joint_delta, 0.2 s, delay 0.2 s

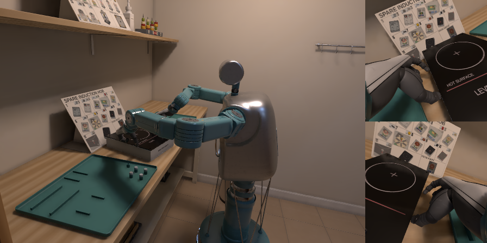R joints 108 10 -90 106 54 -88 121, 525 63 70, 8 33 -94, 96 -29 -2, 42, tips 18 2 124, 24 84 125, 5 34 76. L joints 127 71 -115 103 98 -45 29, 569 313 73, -5 -34 -94, -99 12 1, 40, tips 20 -6 123, 27 -87 124, 6 -35 76. Torso joints 193. Base. Camera 57 1163 529, 26 -91 -32, -95 -30 6

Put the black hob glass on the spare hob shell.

R533501520495537489487501t501499500i500500500m500500500 L526499520493519459497499t502500500i500500500m500501500 T499 B500500500
